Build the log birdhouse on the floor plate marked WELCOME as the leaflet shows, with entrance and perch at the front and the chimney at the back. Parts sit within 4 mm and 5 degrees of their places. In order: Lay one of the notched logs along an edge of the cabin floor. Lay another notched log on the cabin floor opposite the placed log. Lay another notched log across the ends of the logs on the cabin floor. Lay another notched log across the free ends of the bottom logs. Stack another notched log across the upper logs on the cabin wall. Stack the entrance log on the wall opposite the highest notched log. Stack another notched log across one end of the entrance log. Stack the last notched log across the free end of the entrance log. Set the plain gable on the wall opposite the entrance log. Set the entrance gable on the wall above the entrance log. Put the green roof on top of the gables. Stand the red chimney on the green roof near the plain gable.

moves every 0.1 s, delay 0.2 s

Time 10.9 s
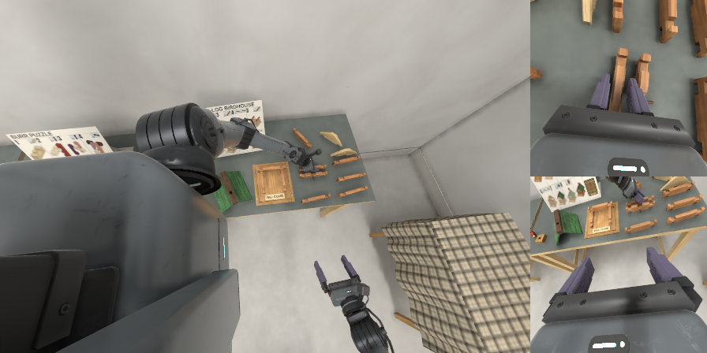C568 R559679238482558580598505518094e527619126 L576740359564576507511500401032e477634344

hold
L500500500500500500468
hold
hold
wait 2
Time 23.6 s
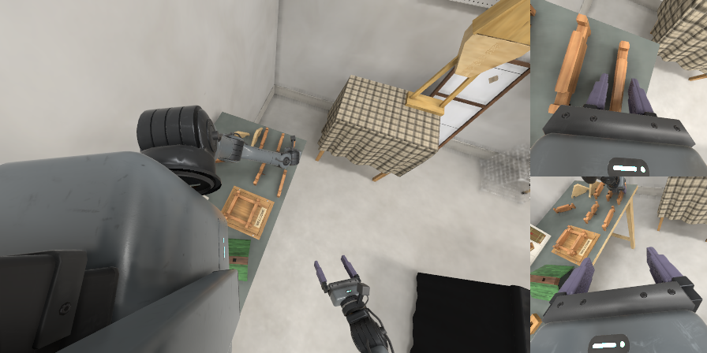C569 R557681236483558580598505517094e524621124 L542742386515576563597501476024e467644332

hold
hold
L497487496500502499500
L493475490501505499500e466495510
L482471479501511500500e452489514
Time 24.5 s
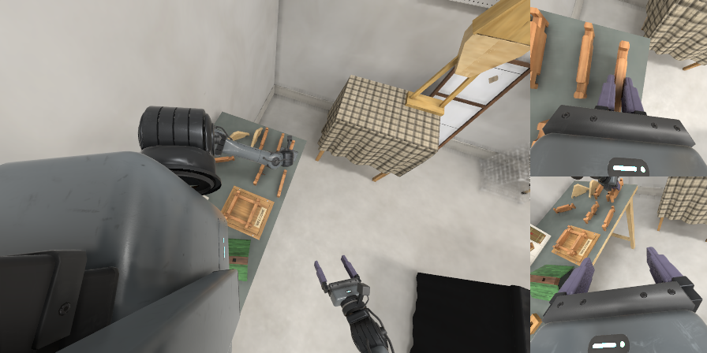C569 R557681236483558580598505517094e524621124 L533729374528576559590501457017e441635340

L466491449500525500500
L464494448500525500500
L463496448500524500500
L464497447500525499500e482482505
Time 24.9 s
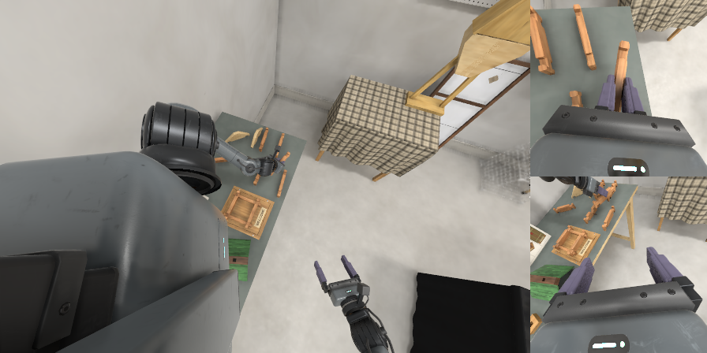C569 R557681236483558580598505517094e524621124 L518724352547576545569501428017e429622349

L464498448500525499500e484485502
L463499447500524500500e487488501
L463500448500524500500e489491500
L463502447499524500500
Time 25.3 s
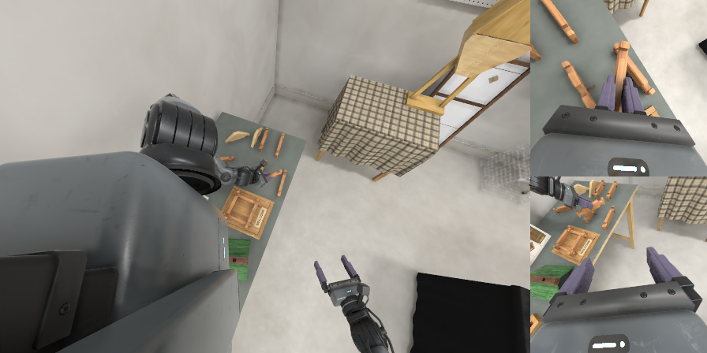C569 R557681236483558580598505517094e524621124 L502722329560576525538500407017e422616350

L462503448499524500500
L462503448500525500500
L461504448500525500500
L463506450499523500500
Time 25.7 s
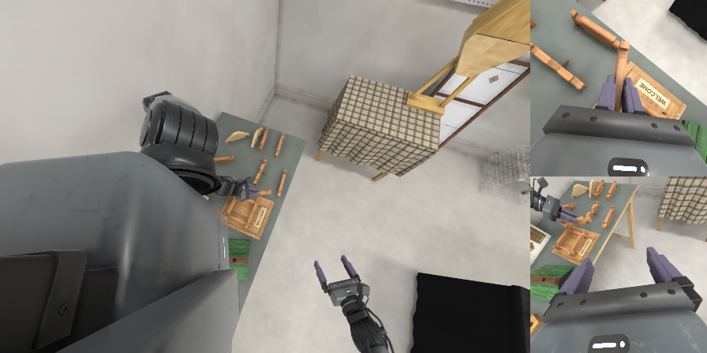C569 R557681236483558580598505517094e524621124 L485723306565576501502500400017e418614349

L466507454499521500500
L473508463500517500500
L480508474500512501500
L490505487500506501500
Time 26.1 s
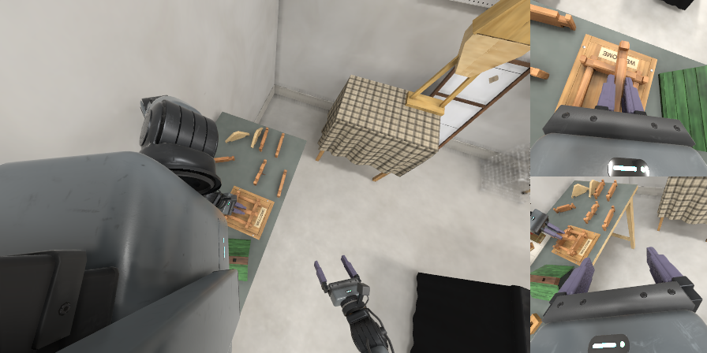C569 R557681236483558580598505517094e524621124 L471725287563576481472500404017e417615347

L497502497500502500500
hold
hold
L501500500
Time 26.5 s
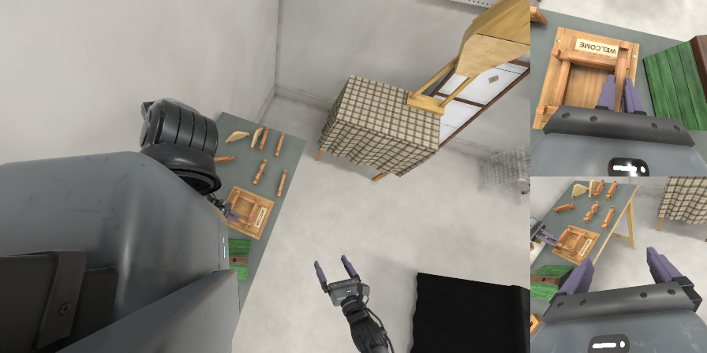C569 R557681236484558580598505517094e524621124 L465727280560576474461500408017e416617345

L501502500
L500504499
L500505499
L500505500
L500505501501500500500
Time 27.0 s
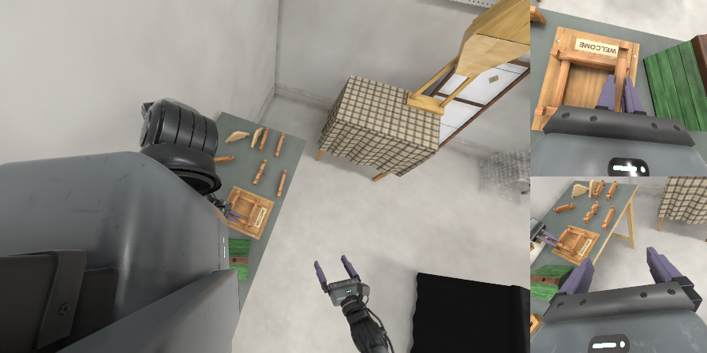C569 R557681236483558580598505517094e524621124 L465729279560576474461500408017e416618344

L500505500
L500506500
L500506500
L500505500
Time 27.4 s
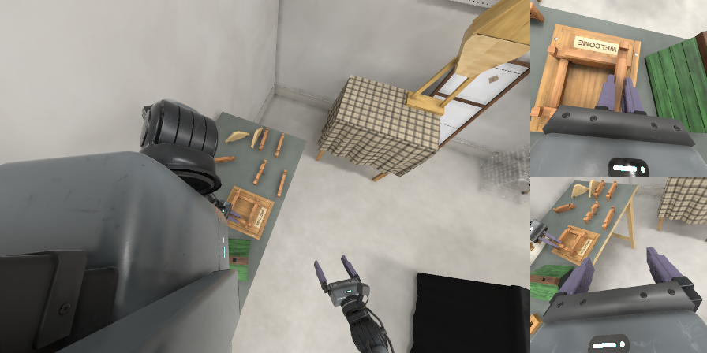C569 R557681236483558580598505517094e524621124 L465731279560576475461501408017e416619343

L500505500
L500506500
L500505500
hold
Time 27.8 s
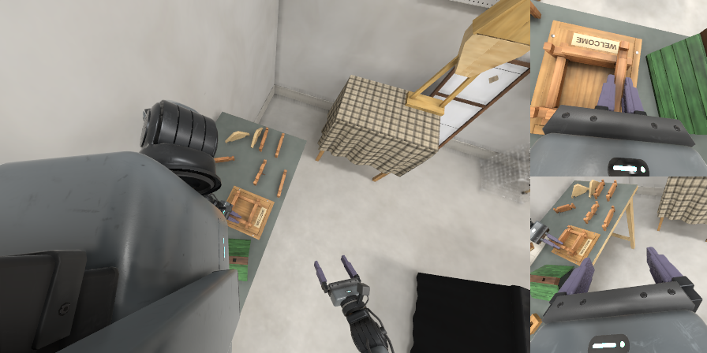C569 R557681236484558580598505517094e524621124 L465733280560576475461501408017e417621341

hold
hold
L500500500500501500518
hold
hold
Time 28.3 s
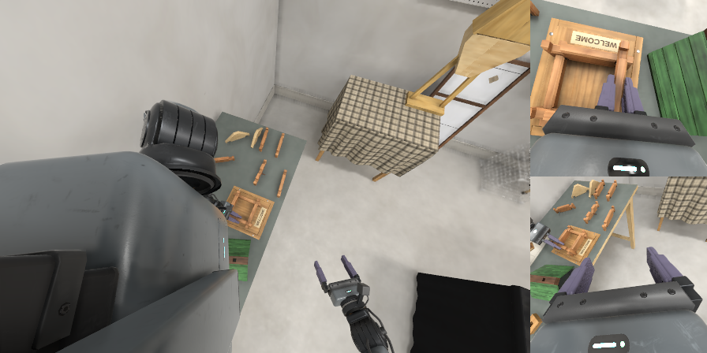C569 R557681236483558580598505517094e524621124 L465734280560576475461501408017e417621341

hold
hold
hold
hold
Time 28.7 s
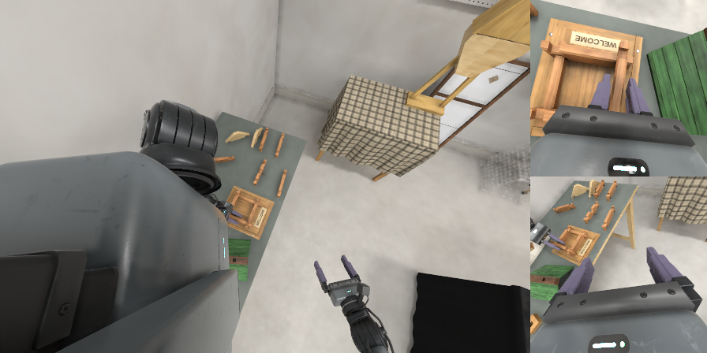C569 R557681236484558580598505517094e524621124 L465734280560576475460501408035e417621341

hold
R500498500 L500498500
R500492500e500492500 L500492500e498492498
R500484500e500483500 L500484500e498483498
R500478500e500478500 L500478500e500479499
R500476500e500478499 L500476500e500478501
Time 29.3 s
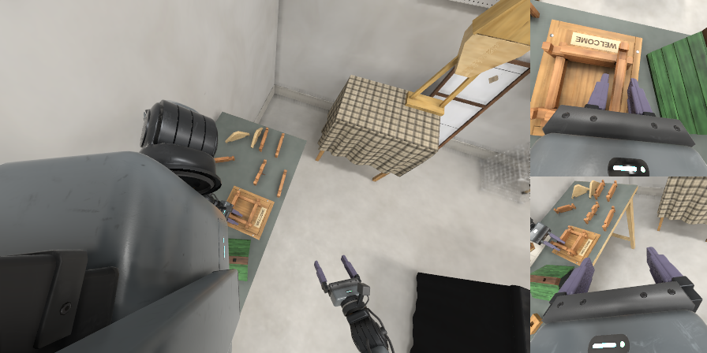C569 R552678233484558580599505516094e518618121 L461731278559576474459501409035e412618340

R500476500e500479499 L500476500e500478501
R500481500e500480500 L500481500e500481499
R500489500e500484502 L500489500e501487497
hold
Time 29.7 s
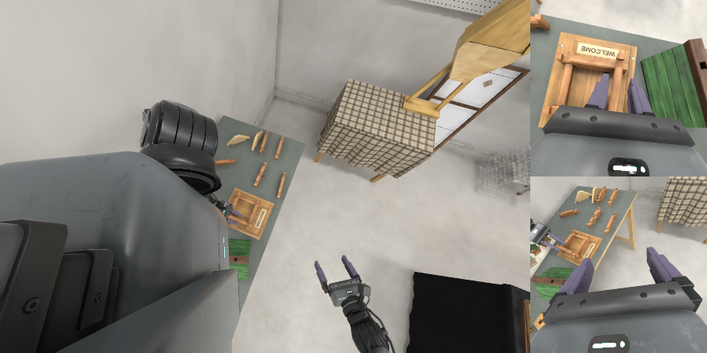C568 R564678238483558580598505517094e532618125 L472731281560576475461501408035e423617343

hold
R500500500
L500499500
hold
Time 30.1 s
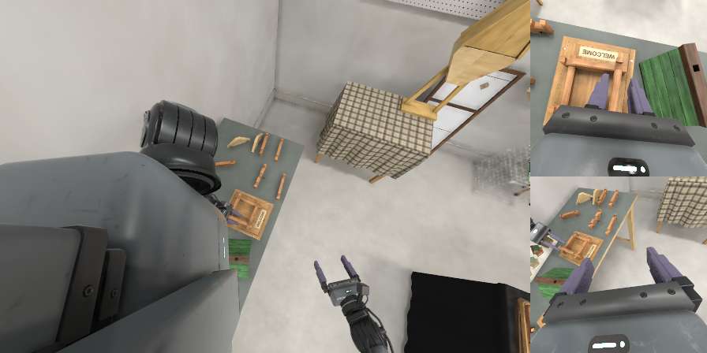C569 R556676241483558580598505517094e523615128 L464729284560576475461501408035e415616345

L502497507500496500503
L506493521500490500500
L510491537500484500500
L515493551500478500500
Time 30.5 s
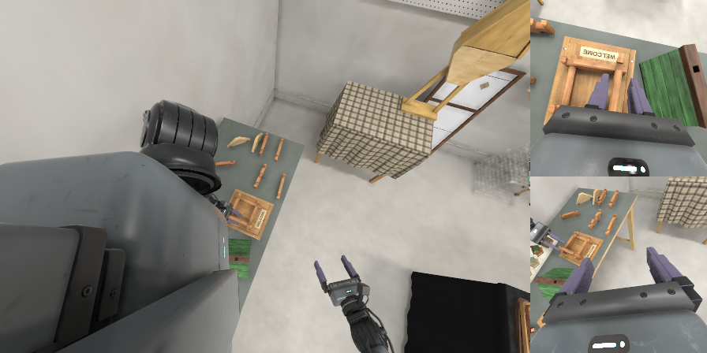C569 R556676240483558580598505517094e523615128 L464728286561576478465501406035e414614346

L517496559500474500500
L517498561500472500500
L516500562500472500500
L516502562500472500500
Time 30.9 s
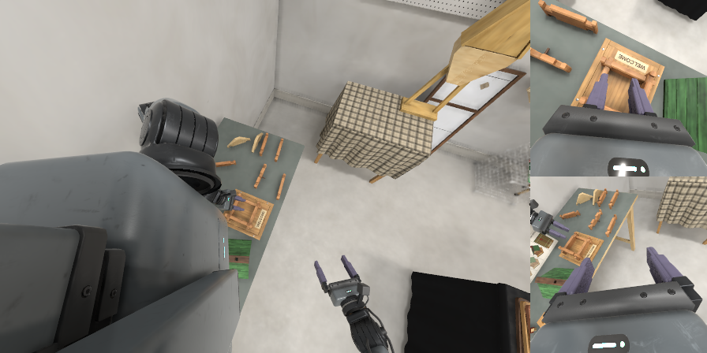C569 R556676241483558580598505517094e523615128 L471726309565576499498500400038e413610349

L516502563501472500500
L516503562501473500500
L515504561500474500500
L514504561500474500500
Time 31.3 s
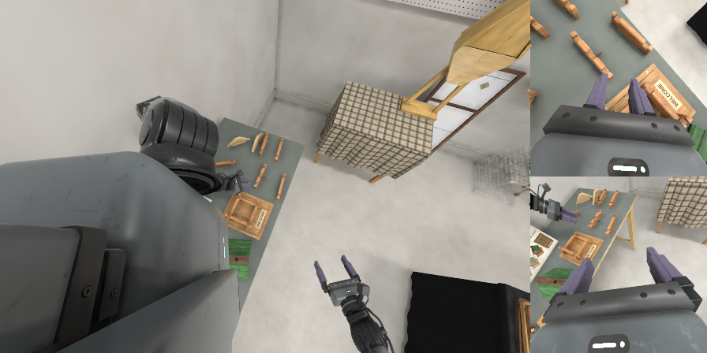C569 R556676241483558580598505517094e523615128 L478726336559576526540500408038e414610350

L513505561500474500500
L513506560500474500500
L514506560500475500500e510512497
L514507560500476501500
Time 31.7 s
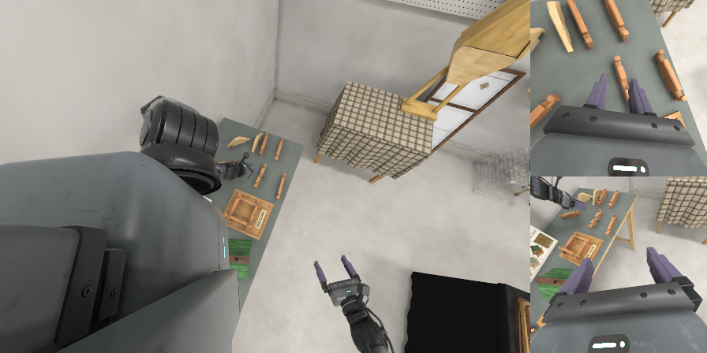C569 R556676241483558580598505517094e523615128 L484729363545576546572500431038e417612351

L512509557500478501500
L513510554500480500500
L511510546500484500500
L508510535500490500500
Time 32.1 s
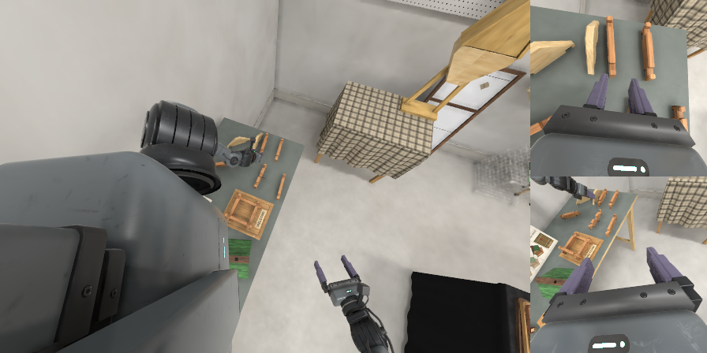C569 R556676241483558580598505517094e523615128 L490732389526576559592500460038e425620349

L505508522500495501500
L502504509
hold
hold
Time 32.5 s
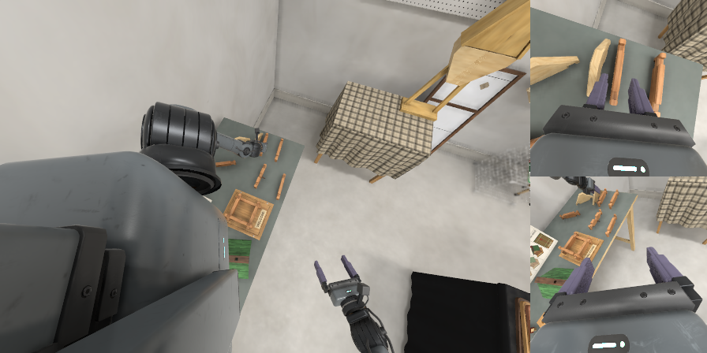C569 R556676241483558580598505517094e523615128 L494736402518576562596500473038e431624348

hold
L503511508
L505522517500501499500
L506527520
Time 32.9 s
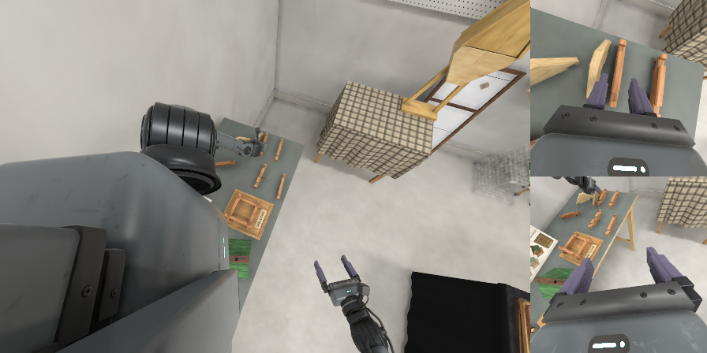C569 R556676241483558580598505517094e523615128 L494736403517576562596500473038e432624348

L505527519
L505522515
L503515511
L500508506
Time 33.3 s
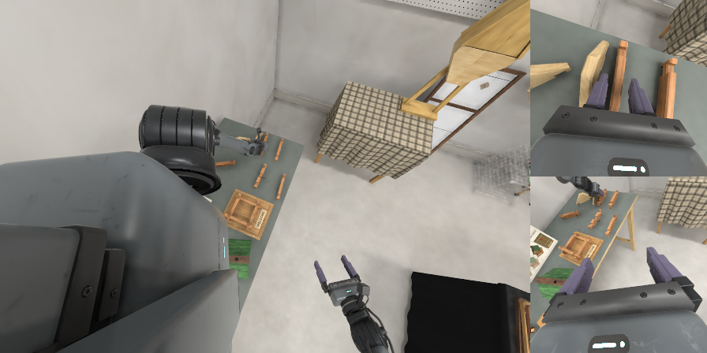C569 R556676241483558580598505517094e523615128 L496748412519576562596499472038e449633344

hold
hold
hold
L500500501500500500462
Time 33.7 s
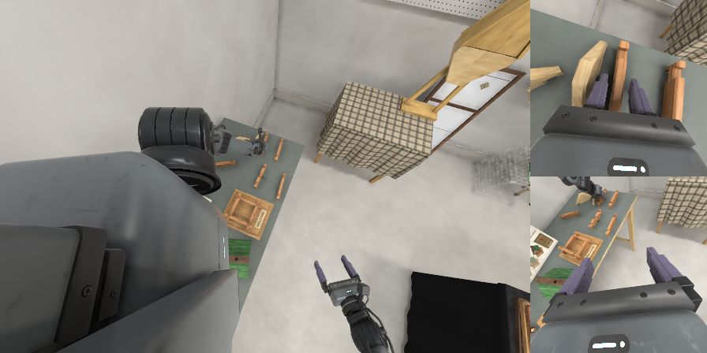C569 R556676241483558580598505517094e523615128 L497751414519576562596499472038e453634342

hold
hold
hold
hold
hold
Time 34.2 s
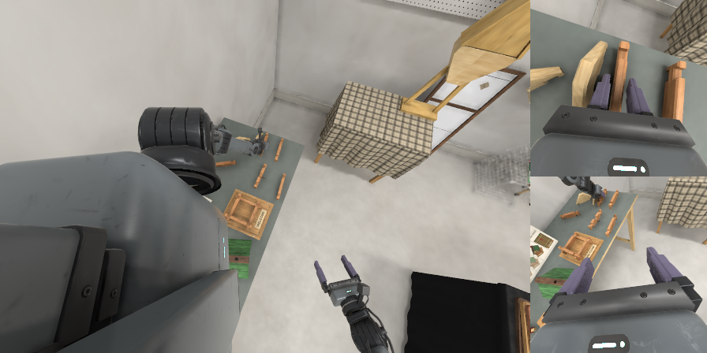C569 R556676241483558580598505517094e523615128 L497751414519576562596499472024e454634343

hold
hold
L499490495500502500500
L498480488500506501500
L494477474500514501500
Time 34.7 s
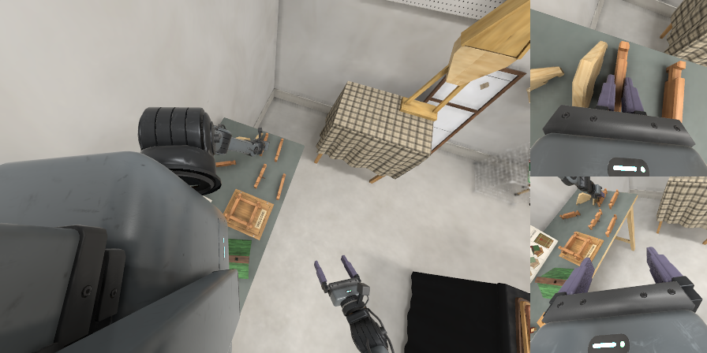C569 R556676241483558580598505517094e523615128 L497751414519576562596499472017e453634343

L493479459500521500500e452475512
L491484448500525499500
L491487445500526499500
L491490445500526500500
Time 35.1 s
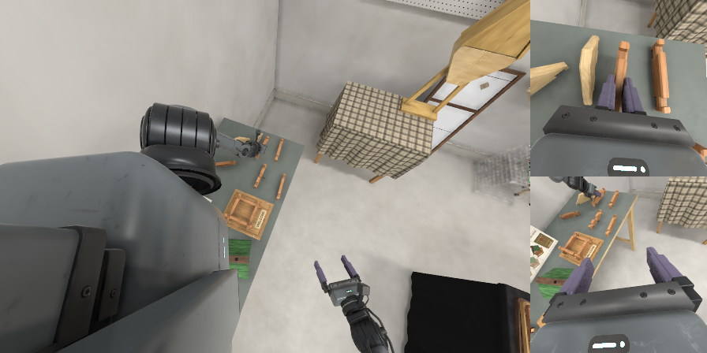C569 R556676240483558580598505517094e523615128 L494741397535577554584500446017e430622350

L490492445500527500500
L489494445500527500500
L489495445500526499500
L490496445499526499500
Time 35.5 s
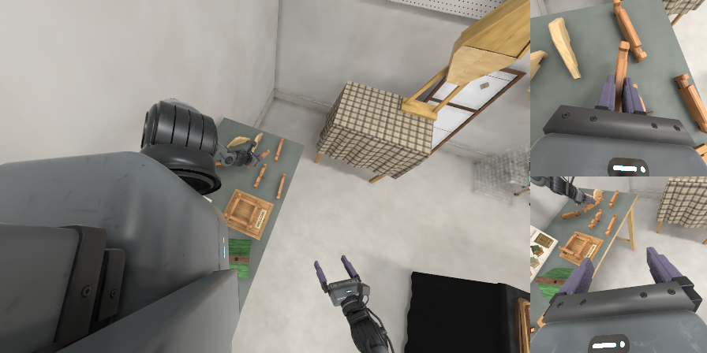C569 R556676241483558580598505517094e523615128 L490737376551577539560501420017e424616353

L489496444499527500500
L488497445500527500500
L488498445500526500500
L488499444500526500500
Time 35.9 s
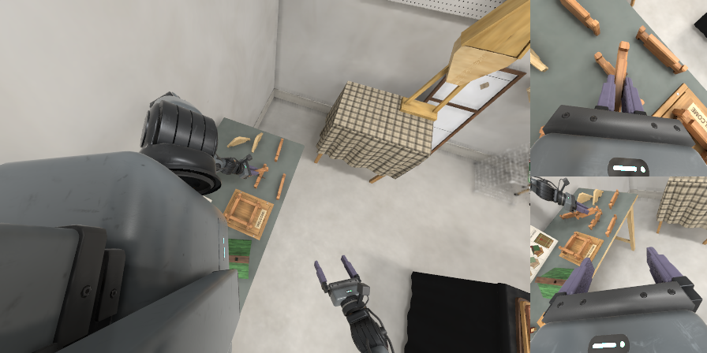C569 R556676241483558580598505517094e523615128 L485735351562577516524500403017e421611355

L488500445500526500500
L487501448500525500500
L488502452500522500500
L491505463499517500500
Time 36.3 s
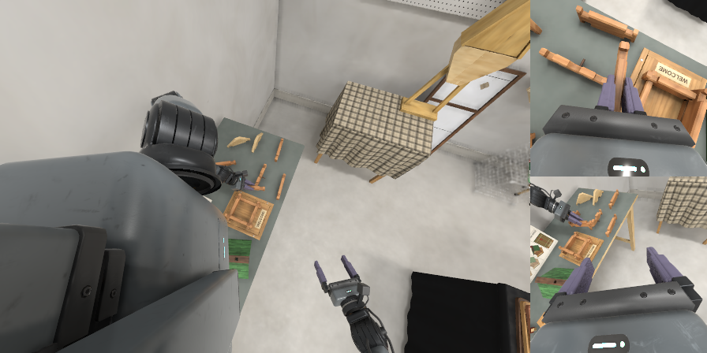C569 R556676241483558580598505517094e523615128 L479735327564577491485501401017e422611356

L493506473499513500500
L496504487500507500500
L499501496
hold
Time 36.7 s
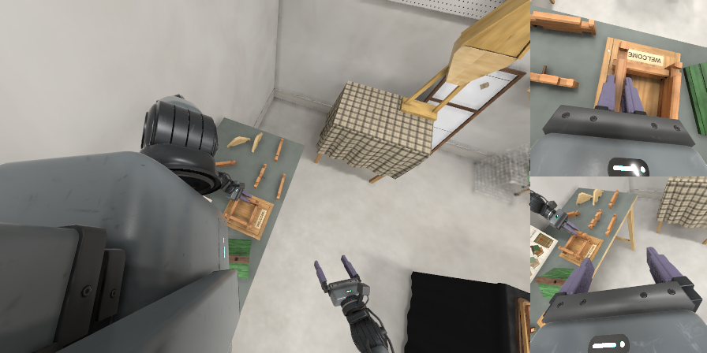C569 R556676241483558580598505517094e523615128 L475737312560576476462501408017e424613355

L500500500
hold
L500502500
L501504500
L501505499499500500500
L501506499
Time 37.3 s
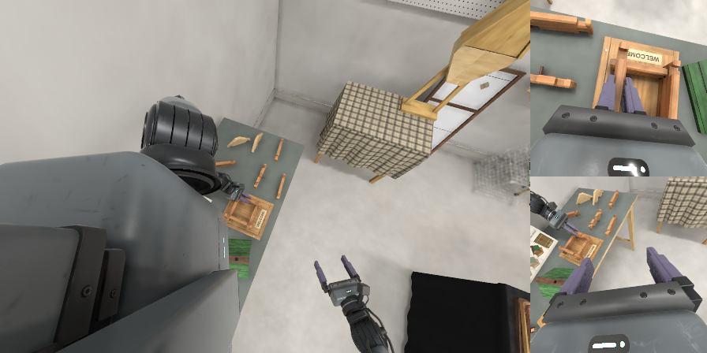C569 R556676241483558580598505517094e523615128 L475737312560576476462501408017e424613355

L500506500
L500505500
L500505500
L500505500
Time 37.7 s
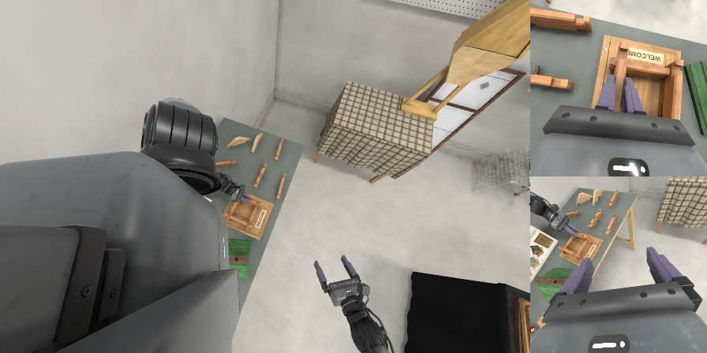C569 R556676241483558580598505517094e523615128 L476740312560576475462500408017e425615353

L500505500
L500506500
L500506500
L500504500
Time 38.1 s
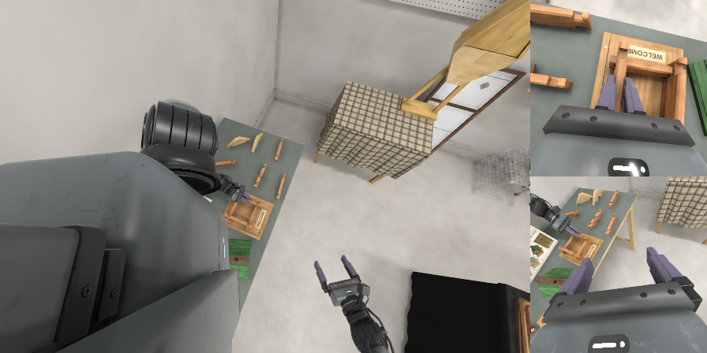C569 R556676241483558580598505517094e523615128 L476742312560576475461500408017e425618351

hold
hold
L500500500500501500518
hold
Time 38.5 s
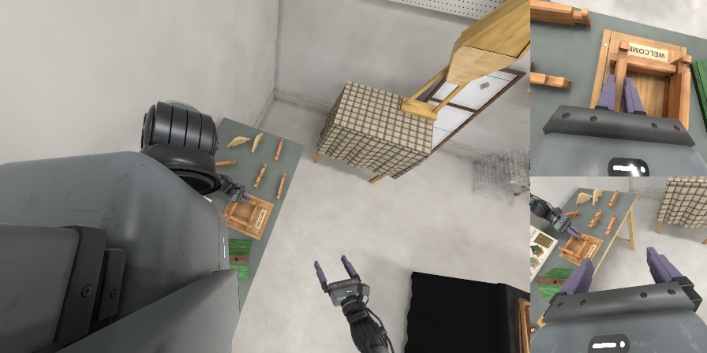C569 R556676241483558580598505517094e523615128 L476744312560576475462500408017e425618351

hold
hold
hold
hold
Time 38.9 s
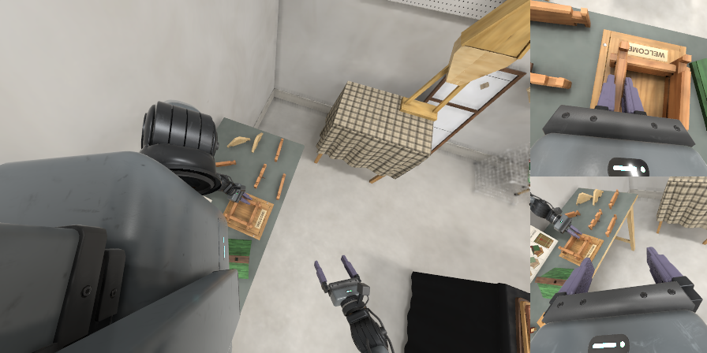C569 R556676241483558580598505517094e523615128 L476744312559576475461500408021e425618351

hold
hold
L500485500500500500503
L502470503500498499500
L510470518500489500500e491479513
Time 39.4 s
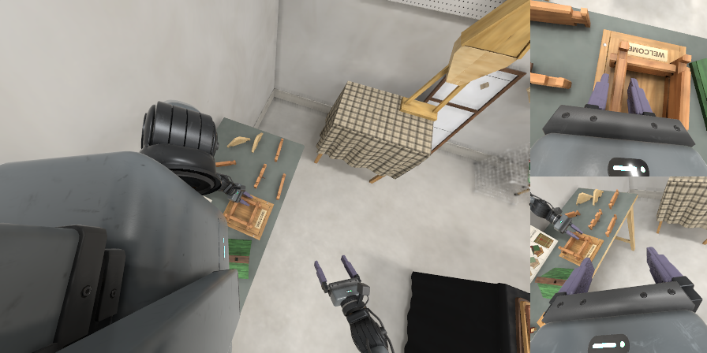C569 R556676240483558580598505517094e523615128 L476741311559576474461500408038e425616352

L519478530500479500500e490486506
L524486537500474500500
L525493540500472500500
L525497541500472499500
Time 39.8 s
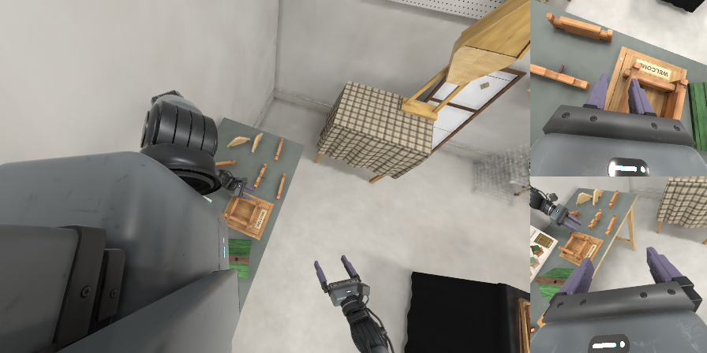C569 R556676241483558580598505517094e523615128 L483731323564576491486500401038e422610356

L524499541500473500500
L523499542501473500500
L524500542501472500500
L523502542500472500500
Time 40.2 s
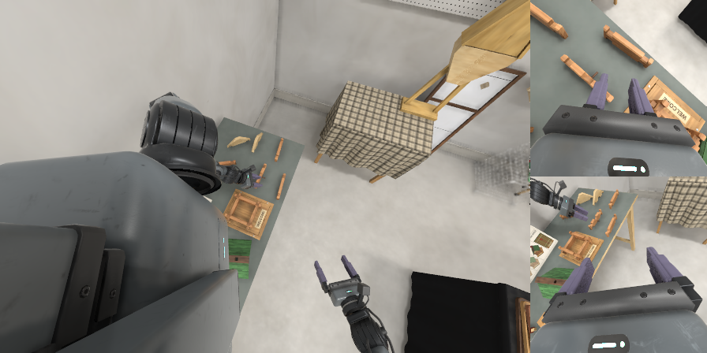C569 R556676241483558580598505517094e523615128 L493730341562576518528500404038e421612354

L523502542500473500500
L522503543500473500500
L522504544500472501500
L522505545500473501500
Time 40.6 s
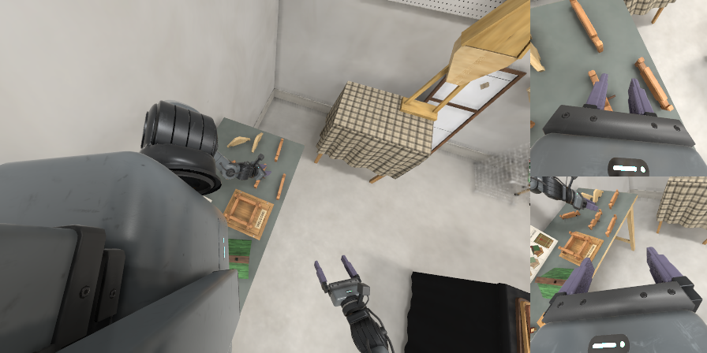C569 R556676241483558580598505517094e523615128 L502731357552576539561500421038e423617351

L523505546501473500500e523524484
L522506546501475500500e528525483
L520508544500478500500
L516507537500485501500
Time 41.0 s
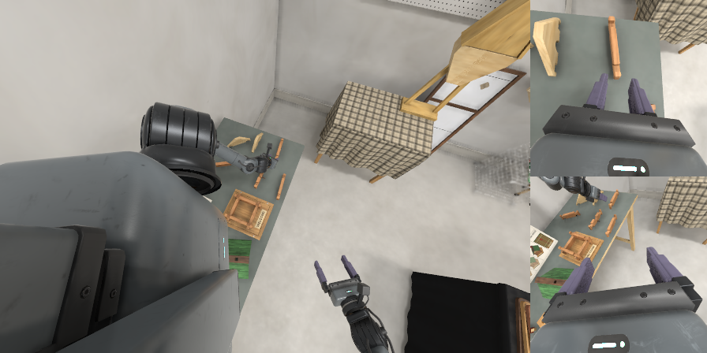C569 R556676240483558580598505517094e523615128 L513734380529576558590500456038e434629343

L511506526500492501500
L505504513500496500500
L501501504
hold
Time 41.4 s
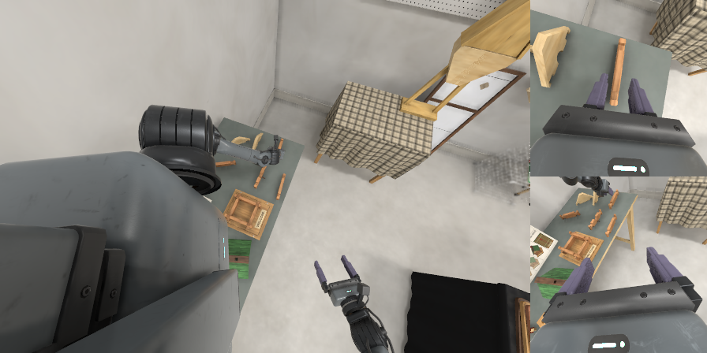C569 R556676241483558580598505517094e523615128 L519737392519576562596500471038e444634341

hold
L503511508500501500500
L505522517
L507526520499501500500
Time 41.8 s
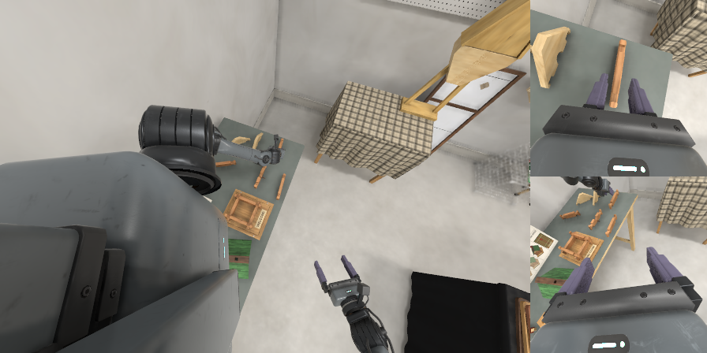C569 R556676241483558580598505517094e523615128 L519737392519576562596500471038e444634341

L506526519
L504522515
L504515511
L501508505
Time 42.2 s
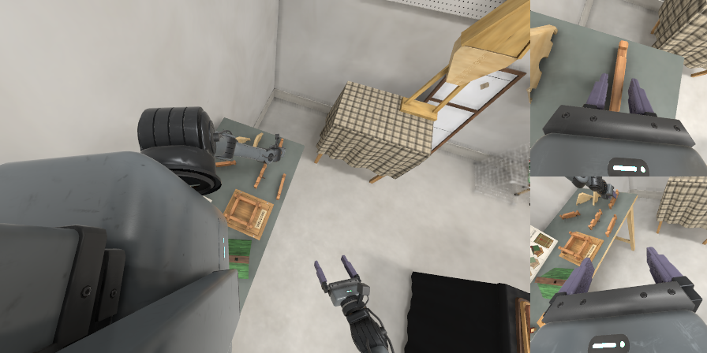C569 R556676241483558580598505517094e523615128 L522749402520577561595500470038e462638338

L500502502
hold
hold
L500500500500500500462
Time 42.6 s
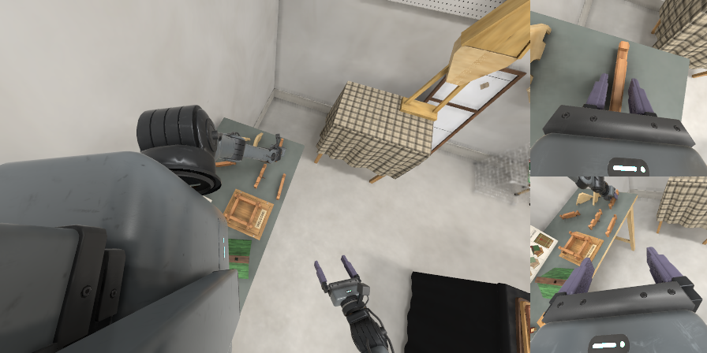C569 R556676241483558580598505517094e523615128 L522751403520577561595500470038e467638337

hold
hold
hold
hold
hold
